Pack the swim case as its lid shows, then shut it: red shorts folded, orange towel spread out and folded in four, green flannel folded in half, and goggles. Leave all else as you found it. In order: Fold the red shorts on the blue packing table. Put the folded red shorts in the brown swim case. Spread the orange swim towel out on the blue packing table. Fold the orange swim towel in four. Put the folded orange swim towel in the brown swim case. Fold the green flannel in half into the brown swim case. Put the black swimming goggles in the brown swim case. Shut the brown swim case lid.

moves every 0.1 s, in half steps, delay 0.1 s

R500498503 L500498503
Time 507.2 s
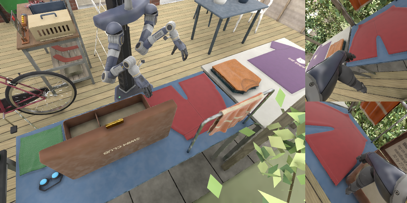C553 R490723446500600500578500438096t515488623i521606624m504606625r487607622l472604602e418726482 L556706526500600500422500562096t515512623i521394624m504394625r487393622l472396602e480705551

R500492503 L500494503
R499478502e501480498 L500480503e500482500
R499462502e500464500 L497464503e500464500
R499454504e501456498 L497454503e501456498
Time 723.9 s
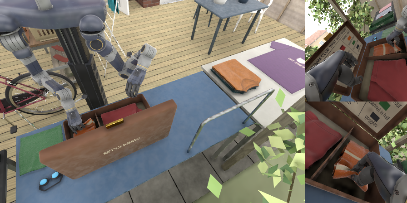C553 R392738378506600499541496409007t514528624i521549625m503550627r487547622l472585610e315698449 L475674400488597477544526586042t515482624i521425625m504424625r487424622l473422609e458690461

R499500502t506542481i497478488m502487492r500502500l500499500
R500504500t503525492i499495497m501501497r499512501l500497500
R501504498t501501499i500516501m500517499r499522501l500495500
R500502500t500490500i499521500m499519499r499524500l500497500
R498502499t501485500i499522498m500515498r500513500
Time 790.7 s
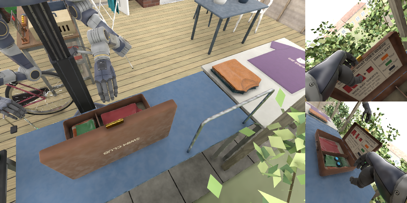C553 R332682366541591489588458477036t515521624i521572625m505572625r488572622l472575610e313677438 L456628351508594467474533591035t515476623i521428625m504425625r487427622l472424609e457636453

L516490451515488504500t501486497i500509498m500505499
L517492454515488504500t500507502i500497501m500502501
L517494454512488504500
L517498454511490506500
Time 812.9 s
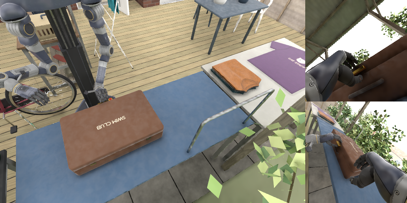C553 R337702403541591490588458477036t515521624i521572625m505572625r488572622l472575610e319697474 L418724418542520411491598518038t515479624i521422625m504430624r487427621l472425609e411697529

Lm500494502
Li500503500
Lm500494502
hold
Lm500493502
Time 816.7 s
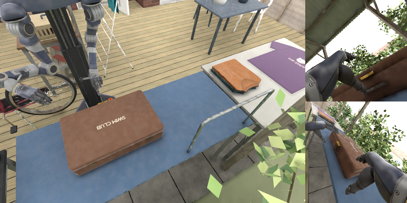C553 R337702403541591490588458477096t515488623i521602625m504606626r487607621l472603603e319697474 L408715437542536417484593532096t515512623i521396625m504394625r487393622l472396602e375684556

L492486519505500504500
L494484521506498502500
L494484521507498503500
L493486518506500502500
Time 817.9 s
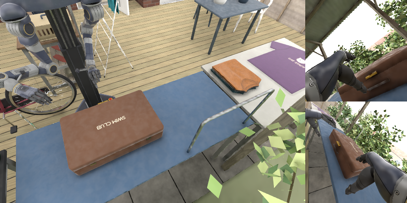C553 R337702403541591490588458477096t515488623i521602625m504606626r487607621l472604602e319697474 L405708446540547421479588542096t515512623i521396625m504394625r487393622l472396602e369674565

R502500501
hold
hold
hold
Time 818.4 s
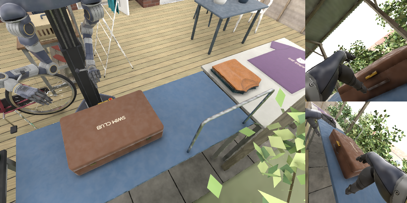C553 R338703403541591490588458477096t515488623i521602625m504606626r487607621l472604602e319697474 L405708446540547421479588542096t515512623i521396625m504394625r487393622l472396602e369674565

hold
hold
hold
hold
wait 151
done
